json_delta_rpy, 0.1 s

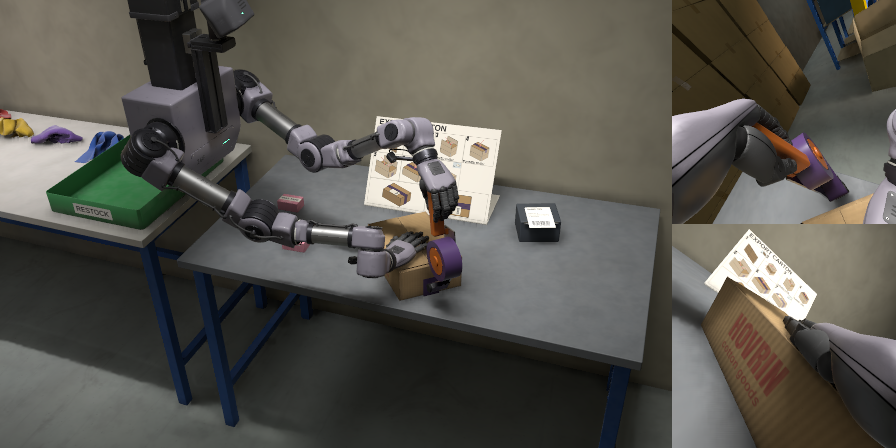R 625 86 827, 5 44 -90, 12 89 44, 30, tips 55 104 74, 30 144 96, 5 154 101, -20 145 96, -44 122 84. L 744 29 1060, 14 -12 -98, -73 66 -18, 16, tips 15 -31 124, 22 -61 125, 5 -62 125, -12 -56 122, -30 -58 109. Base. Camera 1300 -1448 2043, -42 73 -54, 88 46 -7

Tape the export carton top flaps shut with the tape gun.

{"right": {"grip": 0.28, "index": {"index_x": 0.0, "index_y": -0.3, "index_z": 1.0}, "ring": {"ring_x": 0.6, "ring_y": -0.4, "ring_z": 1.2}}, "left": {"position": {"x": -1.0, "y": 1.3, "z": 0.1}, "rotation": {"roll": 0.2, "pitch": 0.4, "yaw": -0.2}, "grip": 0.01}}
